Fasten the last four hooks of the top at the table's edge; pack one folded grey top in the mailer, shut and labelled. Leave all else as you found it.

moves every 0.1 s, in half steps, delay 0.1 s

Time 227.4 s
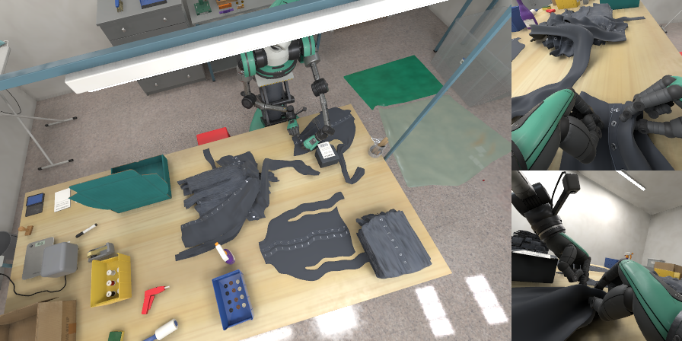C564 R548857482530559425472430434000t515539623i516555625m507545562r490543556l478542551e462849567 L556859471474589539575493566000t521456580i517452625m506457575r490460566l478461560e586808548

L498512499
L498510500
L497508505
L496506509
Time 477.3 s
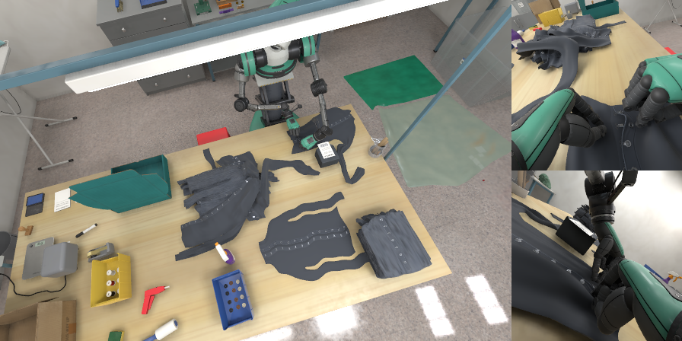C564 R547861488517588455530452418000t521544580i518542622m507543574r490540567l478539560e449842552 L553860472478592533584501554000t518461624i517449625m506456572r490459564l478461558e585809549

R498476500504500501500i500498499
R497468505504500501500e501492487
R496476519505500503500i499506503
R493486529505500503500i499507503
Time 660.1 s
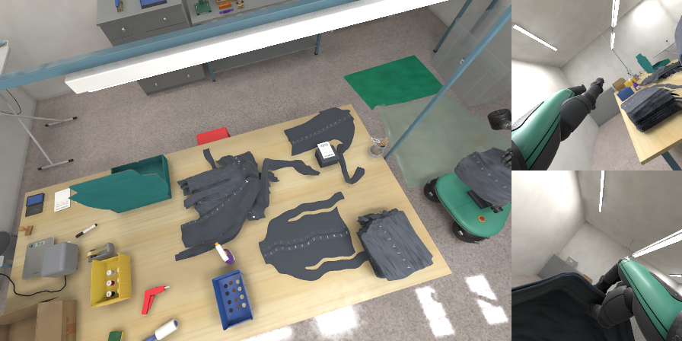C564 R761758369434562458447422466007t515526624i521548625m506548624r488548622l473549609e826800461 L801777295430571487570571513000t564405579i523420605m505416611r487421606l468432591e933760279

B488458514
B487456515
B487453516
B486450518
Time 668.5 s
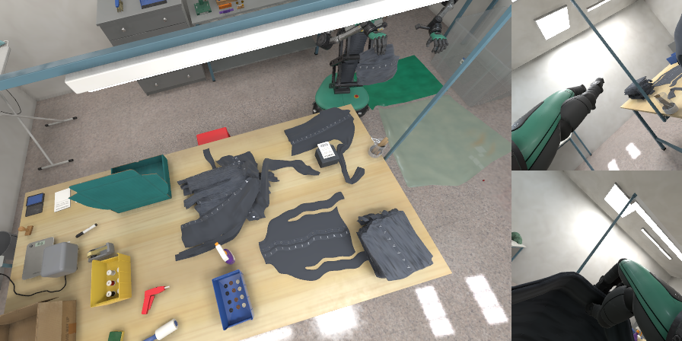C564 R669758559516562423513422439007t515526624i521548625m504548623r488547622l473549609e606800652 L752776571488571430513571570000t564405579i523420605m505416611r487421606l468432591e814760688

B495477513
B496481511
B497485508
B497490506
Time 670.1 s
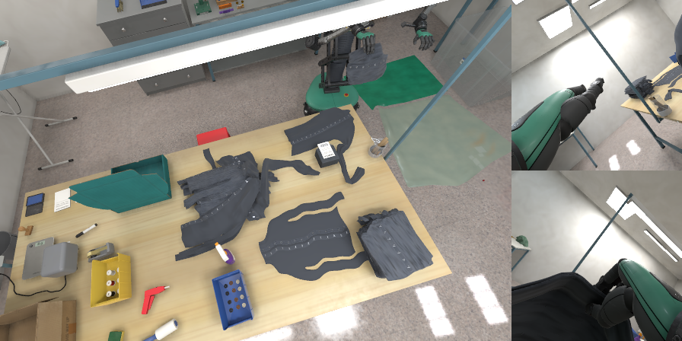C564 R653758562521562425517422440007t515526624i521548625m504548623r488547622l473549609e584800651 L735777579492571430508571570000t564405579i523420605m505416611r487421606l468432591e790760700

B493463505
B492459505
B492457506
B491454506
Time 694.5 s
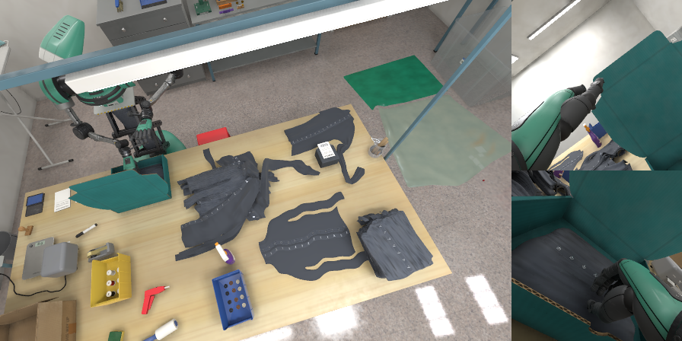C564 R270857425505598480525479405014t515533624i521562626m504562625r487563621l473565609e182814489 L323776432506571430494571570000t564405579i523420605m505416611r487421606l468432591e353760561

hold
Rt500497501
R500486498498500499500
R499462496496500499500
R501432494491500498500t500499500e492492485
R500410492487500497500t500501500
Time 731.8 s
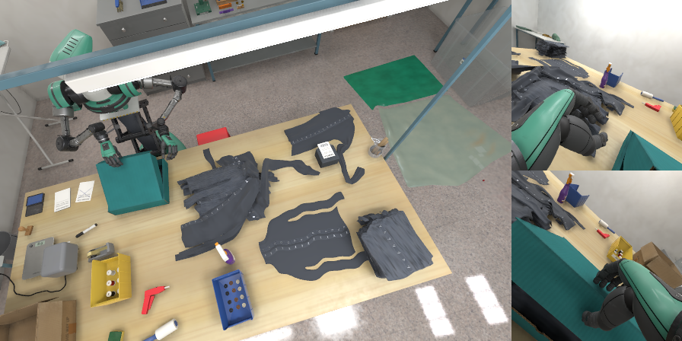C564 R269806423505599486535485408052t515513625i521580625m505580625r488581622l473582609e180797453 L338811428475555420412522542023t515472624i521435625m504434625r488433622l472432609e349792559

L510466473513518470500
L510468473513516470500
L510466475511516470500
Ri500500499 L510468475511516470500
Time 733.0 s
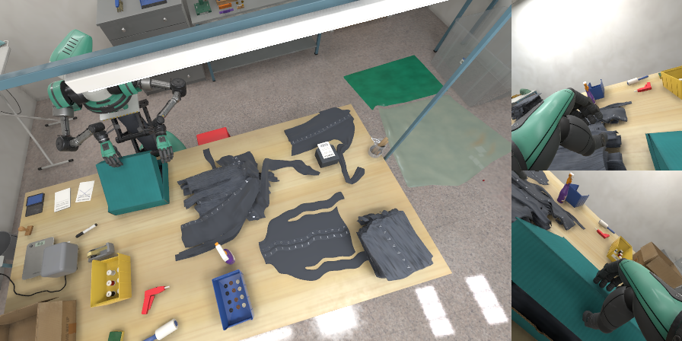C564 R268806423505599486535485408052t515514624i521580625m505580625r488581622l473582609e180797453 L344795415491582443452547574023t515472624i521435625m504434625r488433622l472432609e353783543

hold
hold
Lt502499500i500497500
Rt500503501 Lt522492499i501482501m500490503r499497501
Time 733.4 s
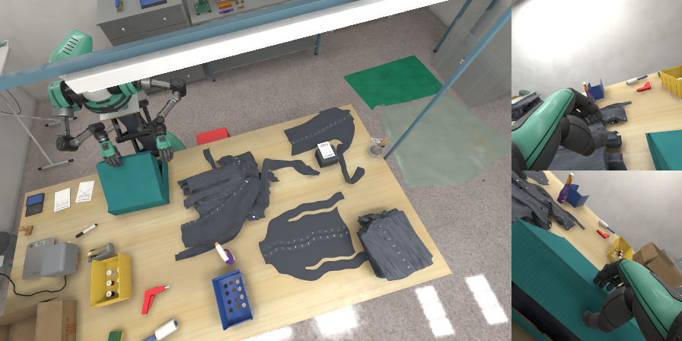C564 R269806423505599486535485408052t515514624i521580626m505580625r488581622l473582609e180797453 L344795415492582443453547575023t515472624i521435625m504434625r488433622l472432609e353783543

Ri501499500 Lt544471488i503454494m499464504r498483503l498492500
Lt548453473i505434478m500433492r497453497l493476496
Rt500503500i501499499 Lt528443459i504447476m500433481r496440486l490461488
Lt498448459i502469478m501455478r497447477l490457479
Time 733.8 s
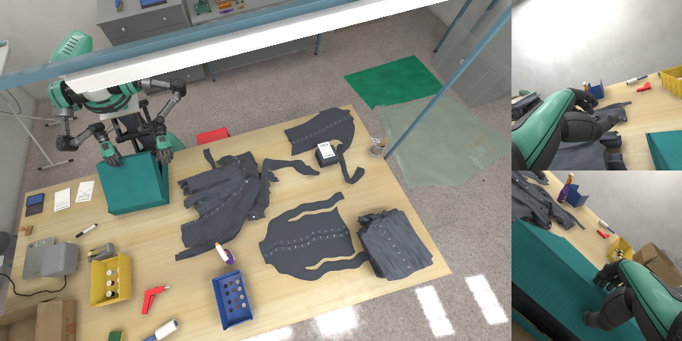C564 R268805423505599486535485408052t515514625i521580626m505580625r488581622l473582609e180797453 L344795415492582443453547575039t558448615i524389620m503397629r486413625l470423609e353783543

Lt488468473i501488489l495472483
Rt500502499 Lt493488489i500497496
Ri499500500 Lt496497498i499512508m500505504r500499499
Lt501502502i498537515m500527512r501515509l501505504
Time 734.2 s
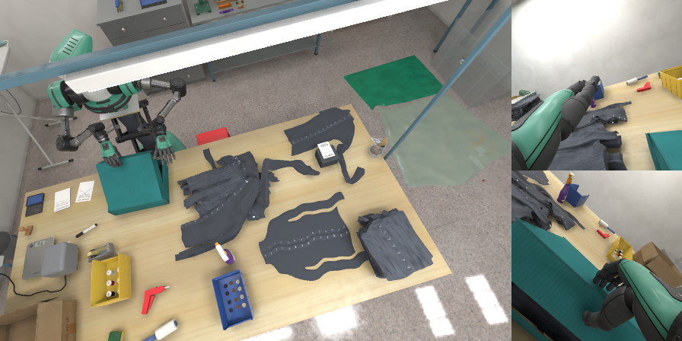C564 R268806423505599486535485408052t515514625i522580625m505580625r488581622l473582609e180797453 L344795415492582443453547575027t560398574i527358599m504353608r483361603l461381589e353783543

Lt503505505i497552507m500549509r503539512l504524510
Lt505506505i498544497m501552499r503549505l506541507
Lt504505504i499523493r502540496l506541497
Lm500513495r501524491l503526492
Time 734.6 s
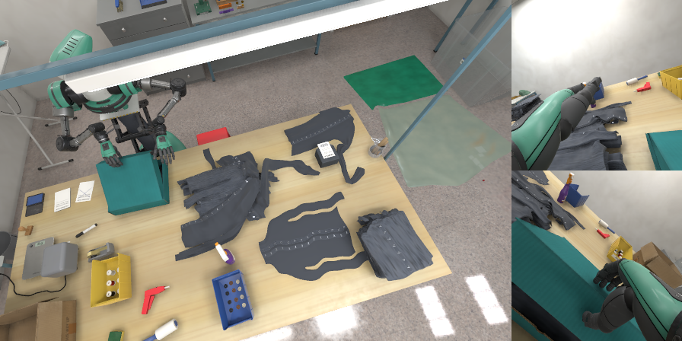C564 R269806423505599486535485408052t515513624i521580625m505580625r488581622l473582609e180797453 L344795415492582443453547575000t561401577i524404612m504392620r485389614l464397598e353783543

Ri500500501 Li500503498m500505496
hold
L496504491501502498500
L483514471505506497500
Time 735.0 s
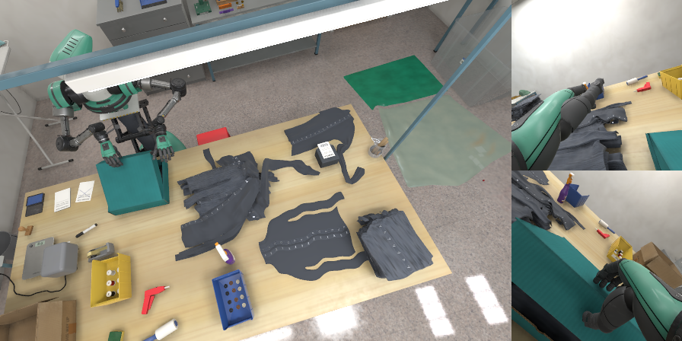C564 R269806423505599486535485408052t515513624i521580626m505580625r488581622l473582609e180797453 L344795415492582443453547575000t564404580i523419605m505416611r487422605l468431591e353783543

L469528450509512494500
L456538430510516491500
Ri501499499 L449544418512520489500
L444546413512520489500
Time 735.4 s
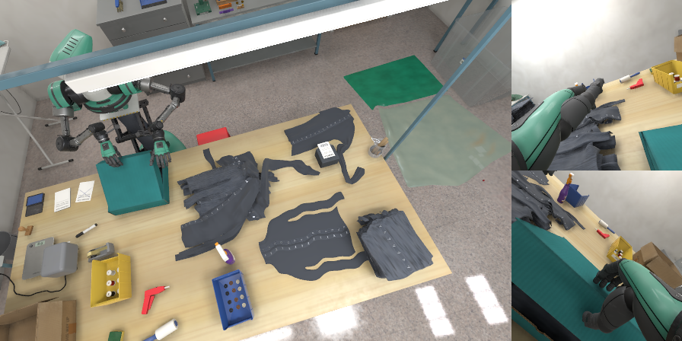C564 R269806423505599486535485408053t515513624i521581626m505580625r488581622l473582609e180797453 L339800407491585448460545580000t564404580i523419605m505416611r487422605l468431591e350789533

L444548415512520489500
Rt500503501 L444548415512520489500
L446548414514522488500
Ri499500500 L446548412514522488500
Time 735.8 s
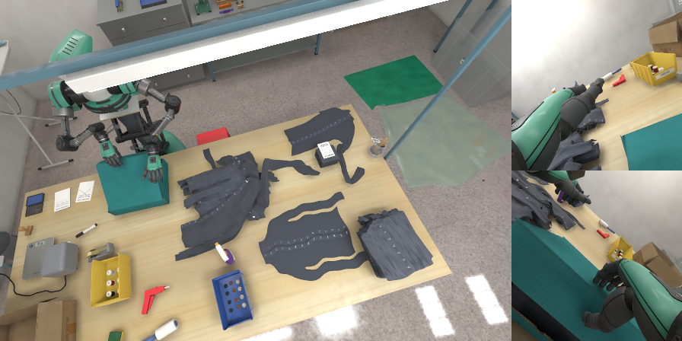C564 R269806423505599486535485408053t515513624i522580625m505580625r488581622l473582609e180797453 L328809390491590457475539589000t564404580i523419605m505416611r487422605l468431591e341793514

L444548415512520489500
Rt500503500 L445552417512520489500
L445560427512518491500
L447576451511514493500
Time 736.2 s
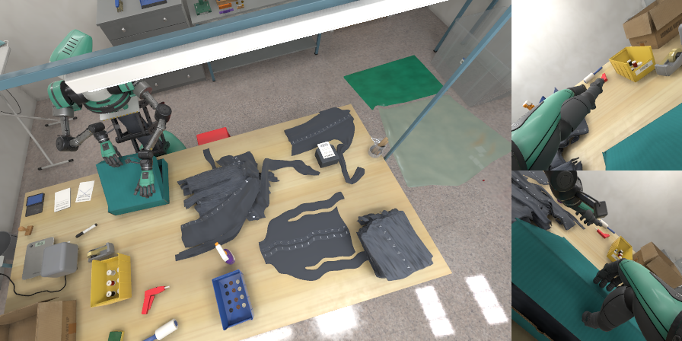C564 R268806423505599486535485408052t515513625i521580625m505580625r488581622l473582609e180797453 L317819373492594468492532594000t564404580i523419605m505416611r487422605l468431591e328791496

L448590474509510496500
Rt500504499 L451598485509508496500
R500502500500500500500 L450596490508506498500
L454586491508506498500
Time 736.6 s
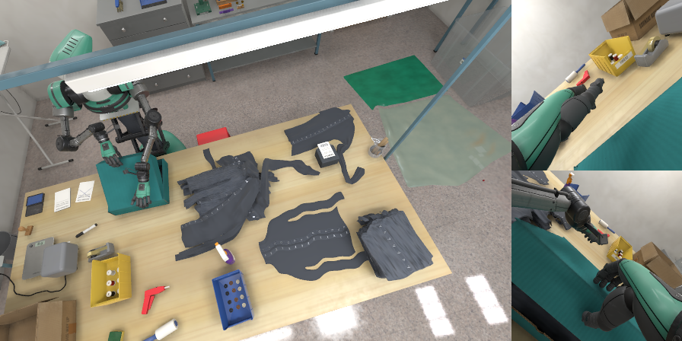C564 R268806423505599486535485408052t515513625i521580625m505580625r488581622l473582609e180797453 L306836367493597476502524597000t564404580i523419605m505416611r487422605l468431591e314791486

L462572497506506499500
L473546507
R500498500t500499500 L481528517501500498500
Rt500497500 L489514523
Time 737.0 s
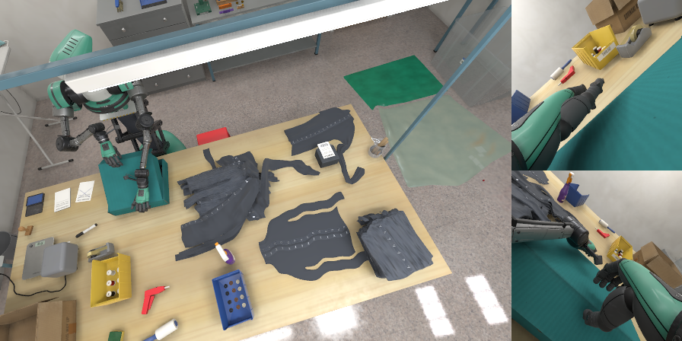C564 R268806423505599486535486407049t515517624i521580625m505580625r488581622l473582609e180797453 L298850366493598480506520598000t564405580i523419605m505416611r487422605l468431591e303792482

L493508520500500500500e534516521
L497504513e524508513
Le509500504
L498498500
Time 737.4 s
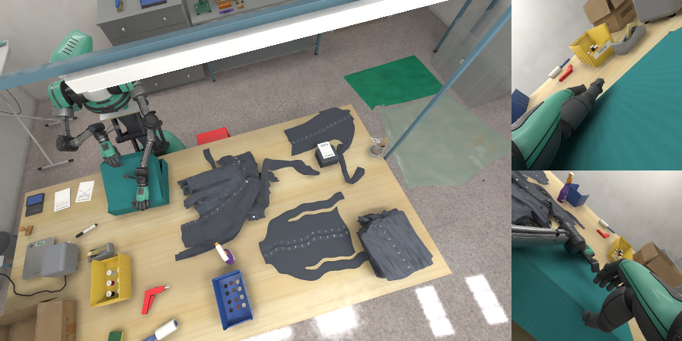C564 R268806423505599486535486407051t515514624i521580625m505580625r488581622l473582609e180797453 L297852370494598480506520598000t564404580i523419605m505416611r487422605l468431591e309796486

hold
R500500502
R494506510500502500500
R488514519
R482520527500504500500
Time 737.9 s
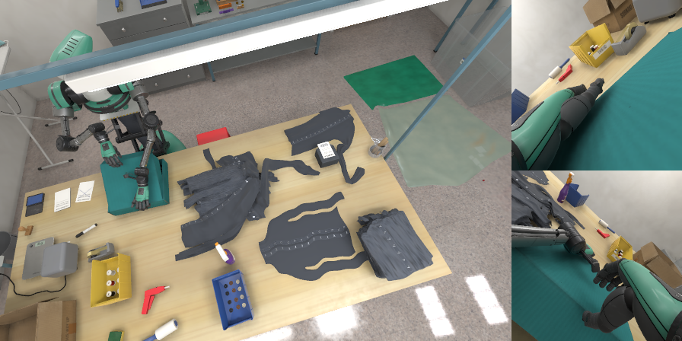C564 R268806423505599486535486407052t515514624i521580625m505580625r488581622l473582609e180797453 L297852370493598480506520598000t564405580i523419605m505416611r487422605l468431591e309796486

R482522527498504499500 Li500501500
R488528517488504495500
R495534503475502492500
R499534496469500489500 Li499501499
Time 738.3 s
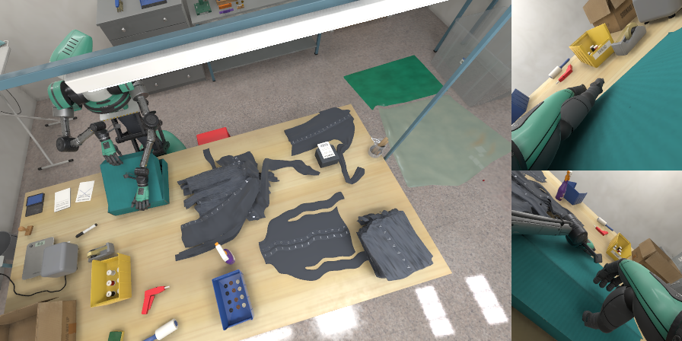C564 R265811428506598483532482407052t515514624i521580625m505580625r488581622l473582609e176801454 L297852370493598480506520598000t564404580i523419605m505416611r487422605l468431591e309796486

R501530498466500488500
R500528498466500488500
R500526498466500488500
R500526498466500488500e474512512 Li501501500
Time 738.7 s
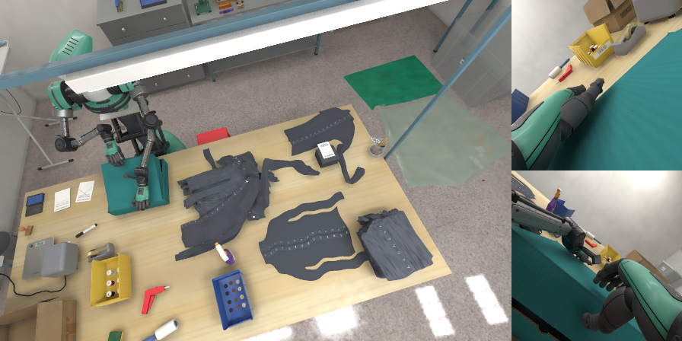C564 R265816426513591462530460414055t515510624i521580625m505580625r488581622l473582609e170805457 L296852370493598480506520598000t564404580i522419605m505416611r487422605l468431591e309796486

R500526500466500488500t500505500e478512512 Li501502500
R500528502466500488500t500506501e481514515
R500532502466500488500t501507501e485518516
R500524502475500492500
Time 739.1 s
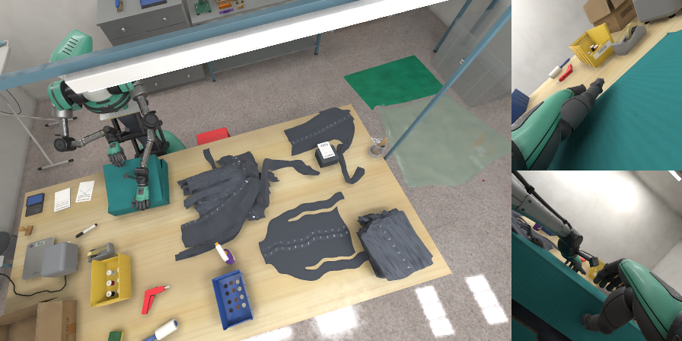C564 R265821426520579442526439425056t514510624i521580625m505580625r488581622l473582609e165808460 L297852370493598480506520598000t564404580i523418605m505416611r487422605l468431591e309796486

R500514498488500495500t502508500
R501502494 Li500504499l501501499
Rt503507500
Rt504507500
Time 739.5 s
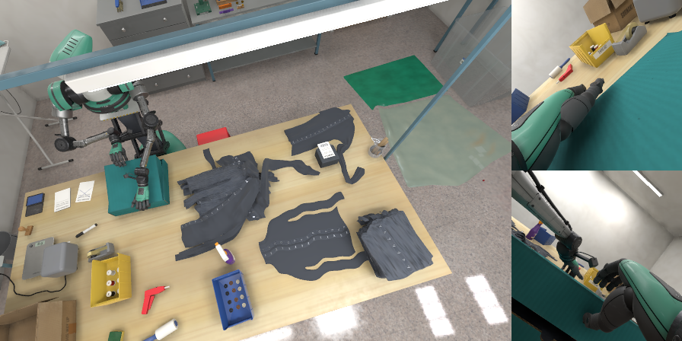C564 R265823427523572435524431432054t513512625i521580625m505580625r488581622l473582609e164810462 L297852370493598480506520598000t564404580i523418605m505416611r487422605l468431591e309796486

R501506494
R501516494496502499500t504508500 Li501504498
R501528496494502499500
R502534500493500498500t504506499 Ll500501500
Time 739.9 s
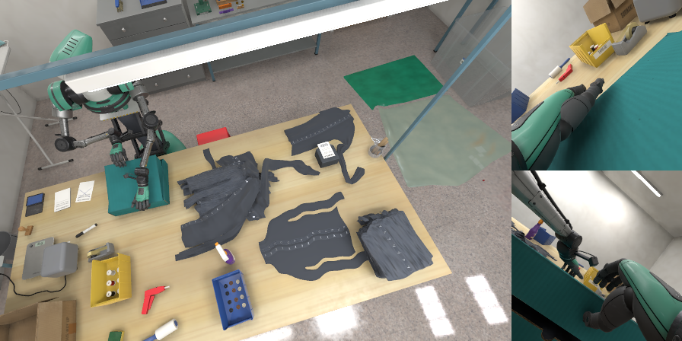C564 R265824427523572434524430432052t514513625i521580625m505580625r488581622l473582609e164810462 L297852370493598481506520598000t564404580i523419605m505416611r487422605l469431591e309796485

R500534502493500498500t505506499 Li500505499
R500534502493500498500
R500530502t505504500
R500518500 Ll500501500
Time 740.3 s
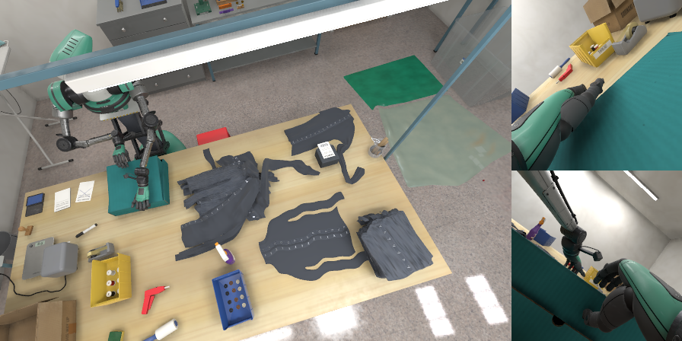C564 R265832429524569431523427435049t517517624i521580625m505580625r488581622l473582609e163813464 L297852370493598481505520598000t564404580i523419605m505416611r487422605l469431591e309796485

Rt501501501
Rt500500501
Rt499499501
Rt498498500i500501500m499501500r500501500l500501500 L499500502l499501500
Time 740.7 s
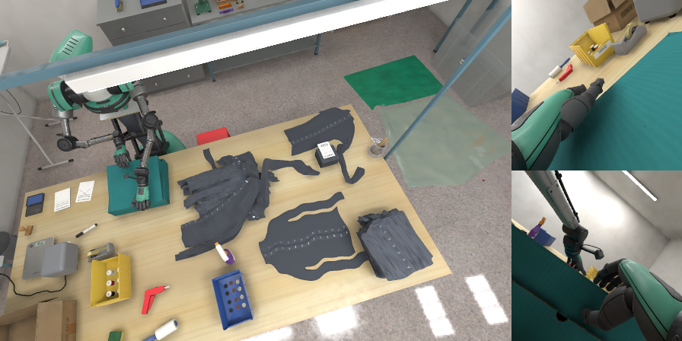C564 R265833429524568431523427436049t518516624i521580625m505580625r488581622l473582609e163814465 L297852370493598481505520598000t564404580i523420605m505416611r487422605l469432591e309796485

R500510500504502501500t498492500i500506500m499506500r500507500l500507500
R497518505514502505500t498489500i500508500m500508500r500508500e501498498
R496520509523502509500t498490500m500506500 Ll500500499
R495514514530500511500t499493500l500502500 Ll501499500
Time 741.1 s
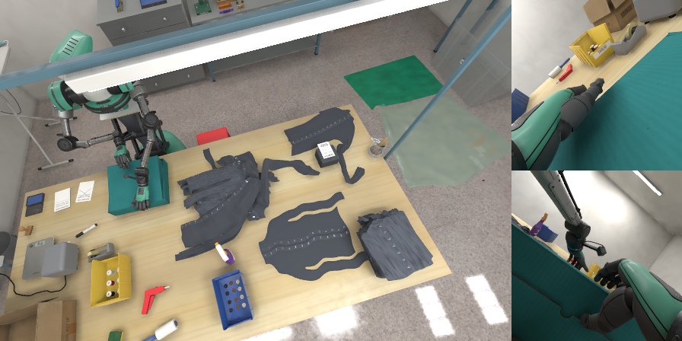C564 R265835430522573435524431431063t516509625i521586625m504587625r488587622l473589609e163814465 L297852370493598481506520598000t564404580i523421604m505416611r487422605l468433591e309796486

R496510517536500512500t499498500 Li500501500
R494512518538500513500t500501500
R496512517538500513500e509496494 Li500499500
R498514517536500514500i500497501m500497500e511494493 Li500497501
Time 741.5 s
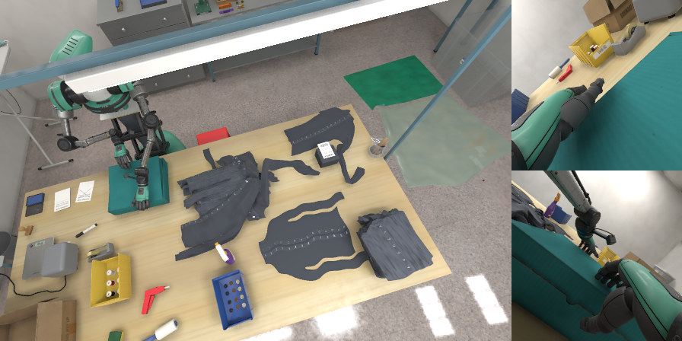C564 R263838434516588455528452417071t515504625i521590625m504591625r488589622l473589609e164814465 L297852370493598480506520598000t564404580i523423604m505416611r487422605l469432591e309796486

R499518513530498511500t500501500m500496500e511496495
R499526506523500509500i501497501
R499528504516500506500m501495500
R499522502509500504500
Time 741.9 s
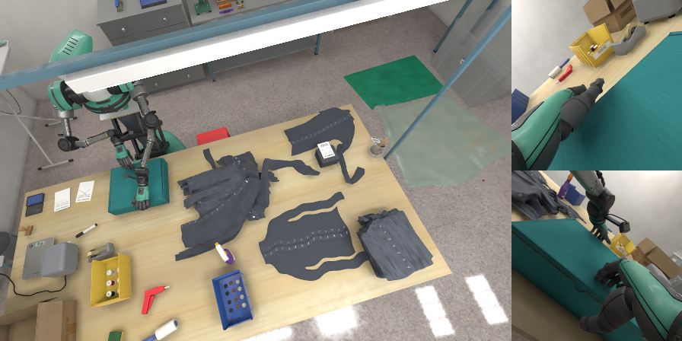C564 R263843437509596472531471410069t515505625i521588626m504590625r488589622l473589609e166813464 L297852370493598480506520598000t564404580i523420605m505416611r487422605l469432591e309796486

R500514502
R500508500i500500499m500496500
Ri499501499m500496500
R500504500502500500500
Rm500496500
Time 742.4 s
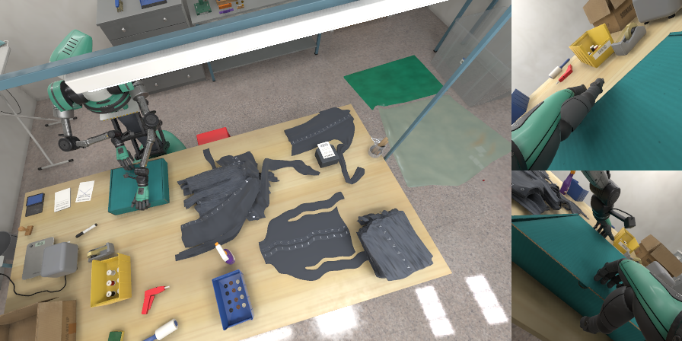C564 R263845437508596474531473409068t515505625i522587626m504589625r488589622l473589609e166814464 L297852370493598480506520598000t564404580i523420605m505416611r487422605l469432591e309796486

R499496502 L500490498
R499476502m500496500 L499468496
R495452497500500500500t500504500i500495500m500494500r500496500l500497500 L503442495
R486430487496500499500t500509500i500489500m500492500r500490500l500492500 L510418500498500500500
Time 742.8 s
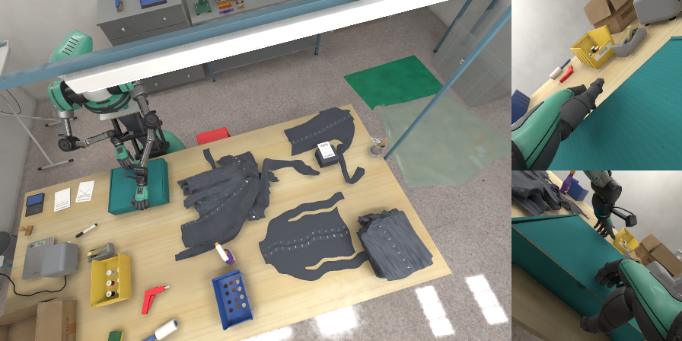C564 R263842437509596475532474409066t515505625i521588625m504585625r488589622l473589609e166814464 L296849369493598480506520598000t564404580i523420605m505416611r487422605l469432591e310795486

R473428474491498498500t500511500i500487500m500489500r500488500l499491500e473470482 L519408512494500499500
R457440457486498495500t500511500i500495500m500495500r500494500l499494499e447466486 L532408529488498501500
R444454448484496494500t500503500i500496500m500496500r500495500l499499499e427468495 L542418545484498502500
R439462443484496492500t500503500l500497500e418470503 L547426557482498502500
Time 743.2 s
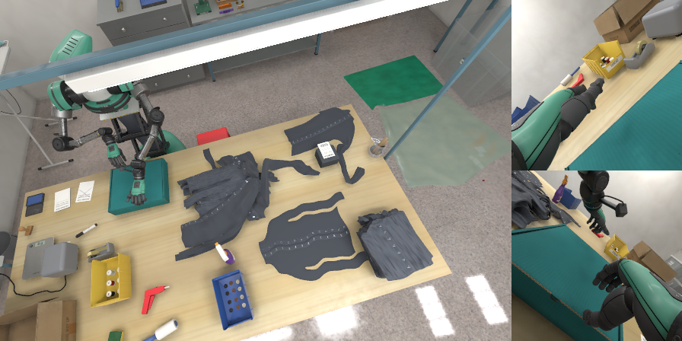C564 R257829431511594469532467411044t515517625i521576625m504576625r488578622l473579610e161808461 L301831372493596474505526596000t564405580i523420605m505416611r487422605l469432591e319793490

R438464441482496492500 L548430560482498500500
R438464439482496492500t500501500l500499500 L545432565480498501500
R436466441482496494500t500503499i500499500m500499500l500499500 L540440573482496500500
R436466441482498492500t500501500i501500500 L531456585484494500500
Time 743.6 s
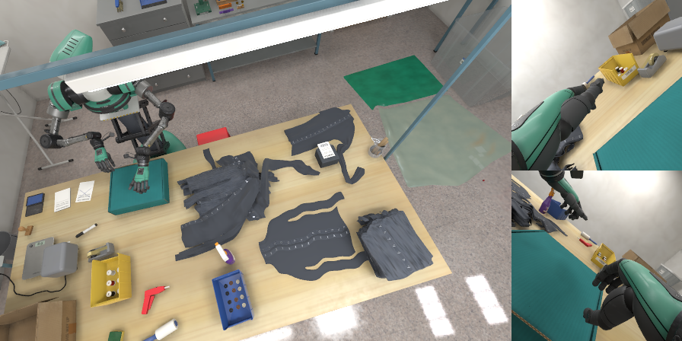C564 R244822418517589458533455417041t515518625i521574625m504574625r488575622l473577609e145802463 L310817384494592461503539592000t564405580i523420605m505416611r487422605l469432591e334794504

R438466441482498492500 L525468595483492498500
R438466441482496492500e436458526 L520476600485490496500
R438466441482496494500e441456527 L519478602485488496500
R438466441482496492500i499500500e447460529 L516478601485488496500
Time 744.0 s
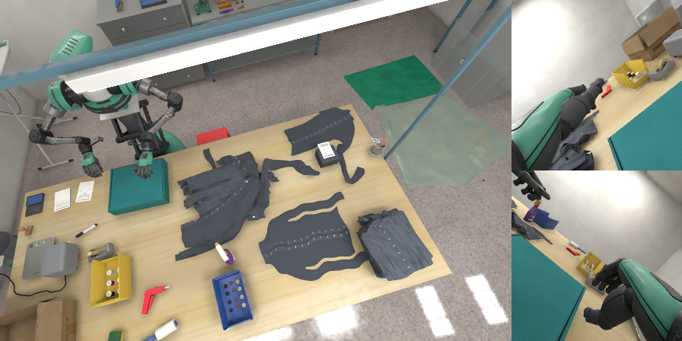C564 R232815406522582448532443424040t515519625i522574625m504574625r488575622l473576609e131795468 L315810402498587450498550587000t564404580i523420605m505416611r487422605l469432591e345795523

R443468444484496492500e456466529 L515480595487490497500
R452476454486498493500 L514484581489492497500
R465480467489498497500 L510488559491494498500
R481492482 L505496530
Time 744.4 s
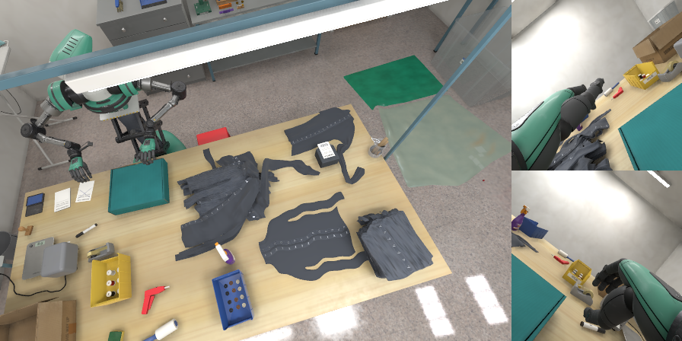C564 R221808396527575440531434431040t515519625i521574625m504574625r488575622l473576609e122788473 L319805420504581442494558581000t564404580i523420605m505416611r487422605l469432591e351789543

L502500508
hold
hold
hold
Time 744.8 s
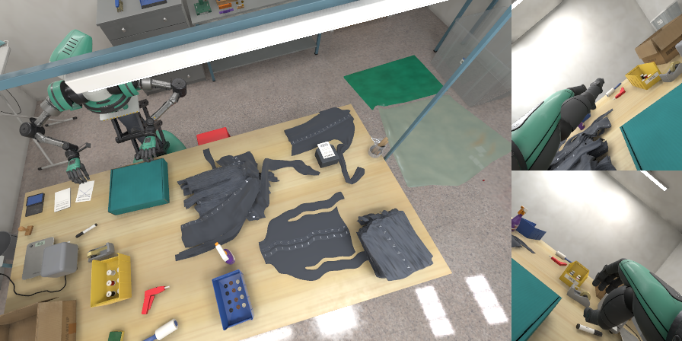C564 R220808394528574439531433433040t515519625i521574625m504574625r488575622l473576609e121787475 L319805422505581441493559581000t564404580i523420605m505416611r487422605l469432591e352787547

B496500500
B488501500
B477501501
B467502501
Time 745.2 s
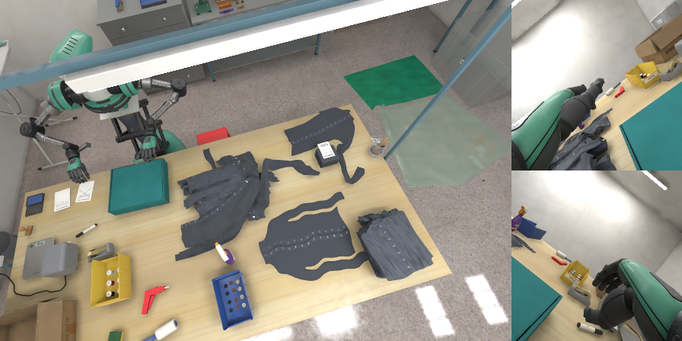C564 R220809396527575439531433432040t515519625i521574625m504574625r488575622l473576609e120787476 L319806423505581442493558581000t564404580i523420605m505416611r487422605l469432591e352787548

B457502501
B448503501
B440503501
B434504501
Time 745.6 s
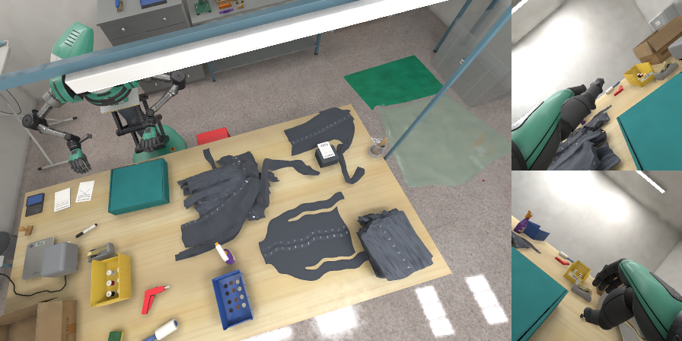C564 R216808414528574439531433433040t515519625i521574625m504574625r488575622l473576609e117787491 L315805442505581442493559581000t564404580i523420605m505416611r487422605l469432591e348787564

B430504501
B427504502
B426504502
B426504502
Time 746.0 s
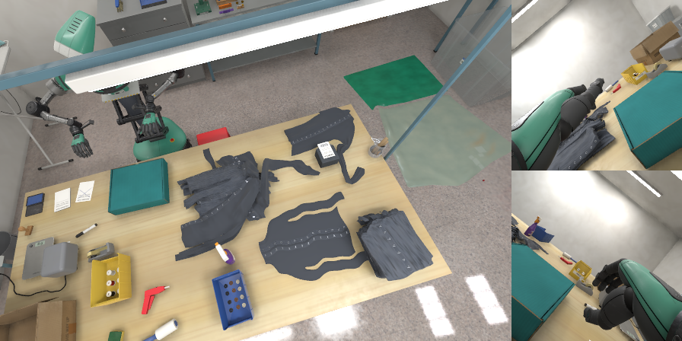C564 R211808442528574439531433433040t515519625i521574625m504574625r488575622l473576609e112787518 L310805470505581441493559581000t564404580i523420605m505416611r487422605l469432591e343787592

B428504501
B431504501
B437504501
B443503501
